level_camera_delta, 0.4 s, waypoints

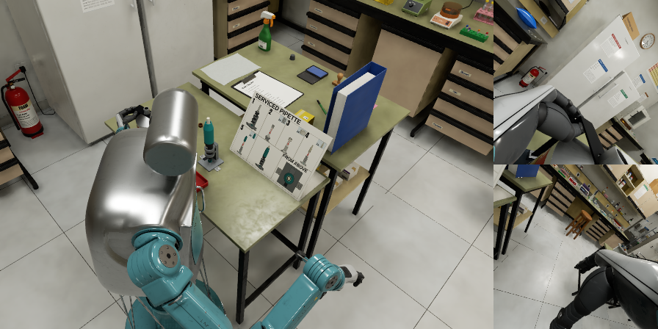R 302 1019 499, 0 100 0, 91 0 42, 96, tips 15 -12 123, 21 106 124, 4 106 125. L -458 1077 1359, 54 0 84, 84 -8 -54, 3, tips 16 -37 124, 21 -54 125, 3 -56 126. Base. Camera 1226, 3 72 69, 100 -4 0

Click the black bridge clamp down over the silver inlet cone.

R500500500 L485500479500500500515t499508500i500492500m501493500
